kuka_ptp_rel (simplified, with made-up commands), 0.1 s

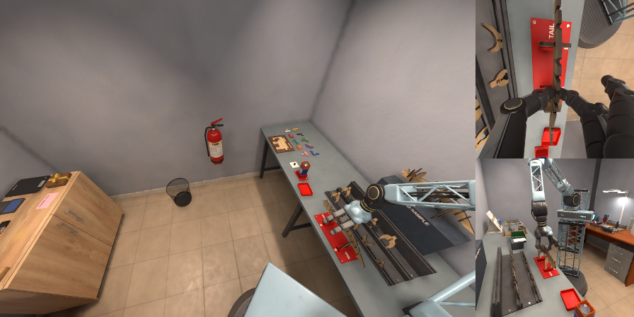R joints 33 47 34 116 -37 35 -111, 614 -31 130, -9 10 -99, -72 69 13, 0, tips 0 -12 175, 30 94 176, 0 10 178, -30 94 176. Torso joints 680. Base. Camera 8 248 979, 59 39 -71, 55 -83 0

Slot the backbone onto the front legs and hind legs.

PTP_REL {A1 -0.15, A2 0.21, A3 -0.18, A4 -0.06, A5 -0.14, A6 -0.17, A7 0.11}
GRIP(0.1)
